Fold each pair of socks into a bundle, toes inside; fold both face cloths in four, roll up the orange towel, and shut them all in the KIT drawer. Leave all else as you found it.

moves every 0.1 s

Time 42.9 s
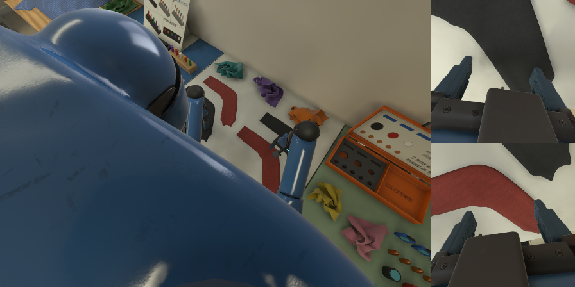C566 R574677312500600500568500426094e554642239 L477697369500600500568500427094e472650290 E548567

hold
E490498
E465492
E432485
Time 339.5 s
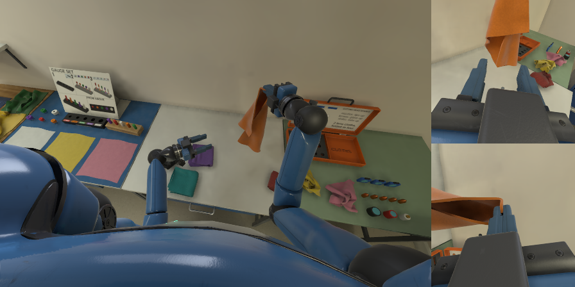C558 R545598372475531592492405530003e557645271 L491656351590509542542500409050e449652247 E510558

hold
hold
hold
hold
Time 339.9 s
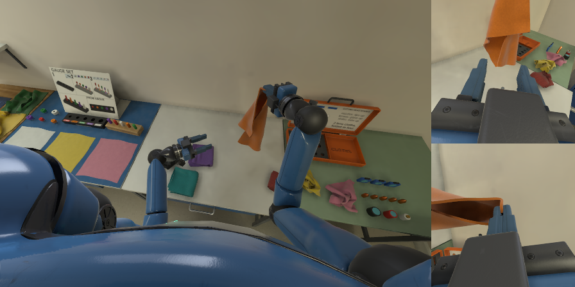C558 R545598372475531592492405530003e557645271 L491656351590509542542500409050e449652247 E510558

hold
hold
hold
hold
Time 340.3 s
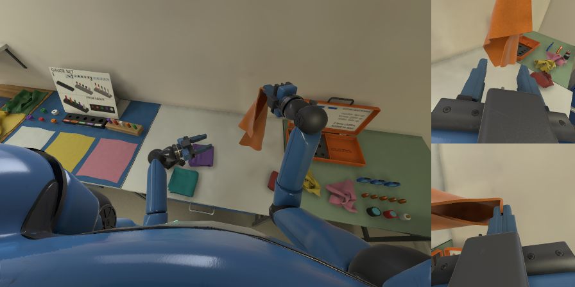C558 R545598372475531592492405530003e557645271 L491656351590509542542500409050e449652247 E510558

hold
hold
hold
hold
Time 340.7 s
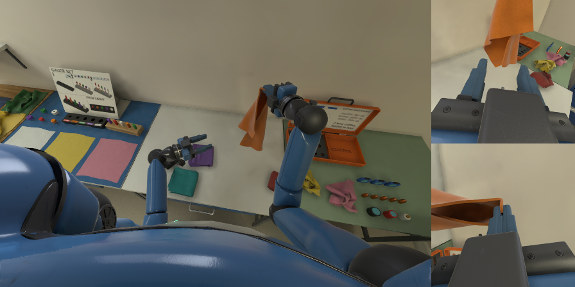C558 R545598372475531592492405530003e557645271 L491656351590509542542500409050e449652247 E510558

hold
hold
hold
hold
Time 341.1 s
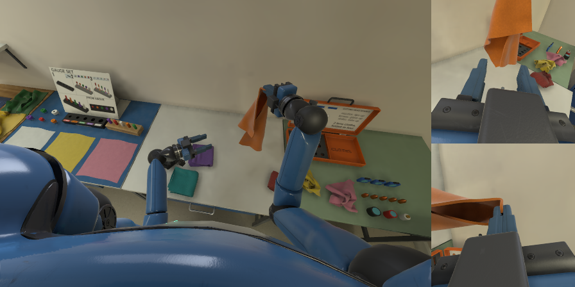C558 R545598372475531592492405530003e557645271 L491656351590509542542500409050e449652247 E510558

hold
hold
hold
hold
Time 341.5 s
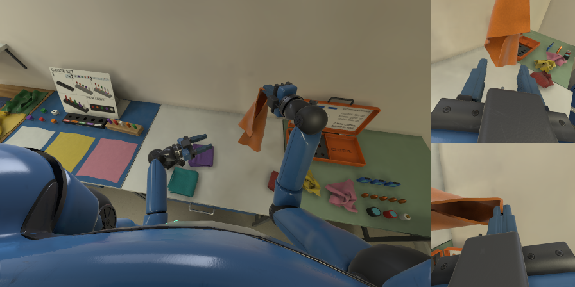C558 R545598372475531592492405530003e557645271 L491656351590509542542500409050e449652247 E510558

hold
hold
hold
hold
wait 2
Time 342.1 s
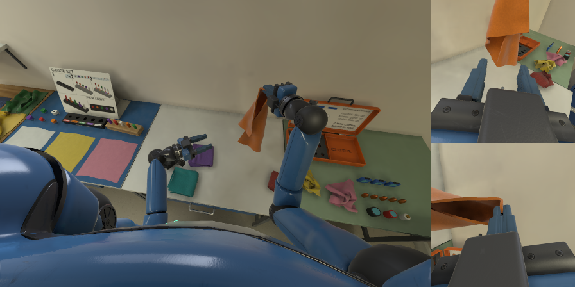C558 R545598372475531592492405530003e557645271 L491656351590509542542500409050e449652247 E510558

hold
R499500500500501500500
L501500500500499500500
R499499500500501500500
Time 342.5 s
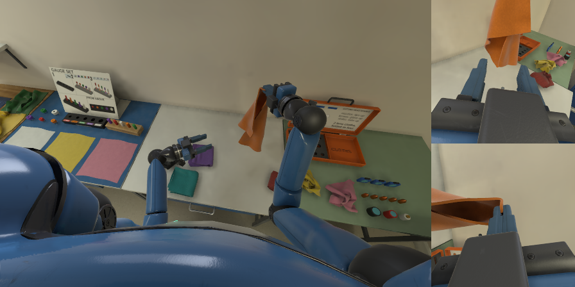C558 R545598372476531592492405530003e556645271 L491656351590509543543500410050e449652246 E510558

R500499500500502500500 L501499500
R499499500500502499500 L501499500
R499500500500502499500 L502499500501499500500
R499500500501503500500 L502500500501499499500
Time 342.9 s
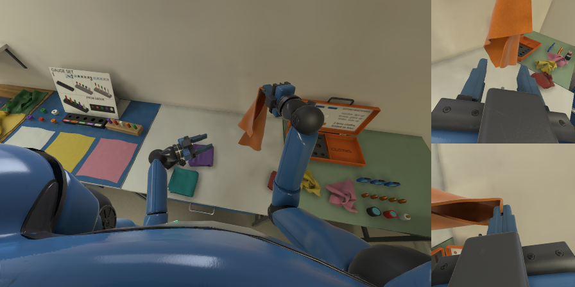C558 R545598372479532592493405531003e556645271 L492656351590508543543500410050e449652246 E510558

R499499500501503500500 L502500500
R499499500500504500500 L502499500
R498499500500504500500 L503499501500499500500
R498500500500504500500 L503499501500498499500
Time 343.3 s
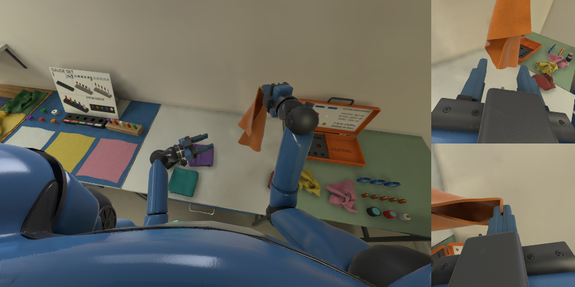C558 R544598372484531594495405531003e554645271 L493656351589507544544500410050e449652246 E510558

R499500500500504500500 L502499500
R499499500500505500500 L503499500501499499500
R498499500500505499500 L504499501501499499500
R497500501500505499500 L503499501
